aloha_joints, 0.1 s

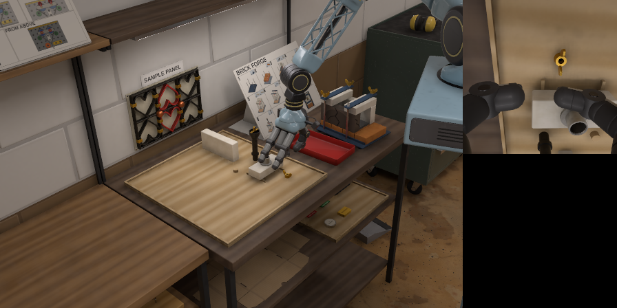R joints 57 75 38 108 -87 34 -29, 591 -229 88, 3 5 -100, 34 94 6, 28, tips 0 -27 158, 30 123 159, 0 24 160, -30 125 157. Torso joints 856. Base. Camera 59 1307 1052, 38 -77 -51, -91 -42 -5
[0.999, 1.311, 0.672, 1.879, -1.519, 0.591, -0.504, 0.18, 0.000, -0.027, 0.158, 0.030, 0.123, 0.159, 0.000, 0.024, 0.160, -0.030, 0.125, 0.157, 0.856, 0.000, 0.000, 0.000]

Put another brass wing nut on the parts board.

[1.080, 1.289, 0.705, 1.848, -1.403, 0.627, -0.671, 0.19, 0.000, -0.028, 0.158, 0.030, 0.125, 0.157, 0.000, 0.024, 0.160, -0.030, 0.125, 0.156, 0.856, 0.000, 0.000, 0.000]
